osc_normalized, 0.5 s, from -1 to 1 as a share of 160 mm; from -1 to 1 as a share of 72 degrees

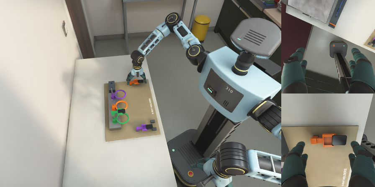R 294 -511 66, 4 -1 -100, -92 39 -4, 112, tips 18 -66 131, 19 65 131, -19 65 132, -19 -64 131. L 442 264 356, 0 0 -100, 0 -100 0, 112, tips 19 66 131, 19 -66 131, -19 -66 131, -19 66 131. Base. Camera 741 283 1066, -32 -53 -78, -86 52 0

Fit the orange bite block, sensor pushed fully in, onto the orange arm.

[-0.003, 0.002, -0.164, -0.009, -0.002, 0.000, -1.00, 0.000, 0.000, 0.000, 0.000, 0.000, 0.000, 0.000, 0.000, 0.000, 0.000, 0.000, 0.000, 0.000, 0.000, 0.000, 0.000, 0.000, 0.000, -1.00, 0.000, 0.000, 0.000, 0.000, 0.000, 0.000, 0.000, 0.000, 0.000, 0.000, 0.000, 0.000, 0.000, 0.000, 0.000]
